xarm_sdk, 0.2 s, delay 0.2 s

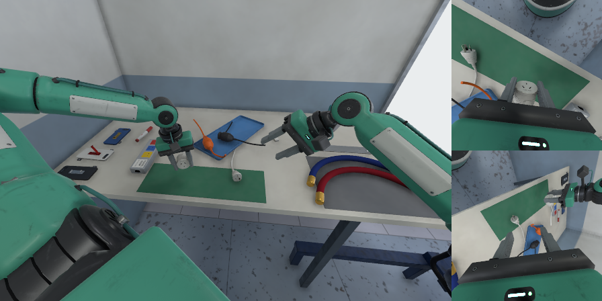R 533 226 215, -22 68 -70, -33 62 71, 59. L 394 482 97, 11 -8 -99, -77 63 -13, 43. Camera 120 58 537, 60 51 -62, 64 -77 0
right.set_servo_cartesian([533.0, 225.9, 215.0, 134.5, 5.0, -157.3])
right.set_gripper_position(455)
left.set_servo_cartesian([393.6, 481.8, 97.1, -172.4, 0.5, -129.3])
left.set_gripper_position(335)

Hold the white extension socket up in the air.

right.set_servo_cartesian([532.8, 230.4, 207.3, 130.9, 7.8, -150.2])
left.set_servo_cartesian([432.8, 397.4, 120.9, -160.2, 2.1, -137.2])
left.set_gripper_position(259)
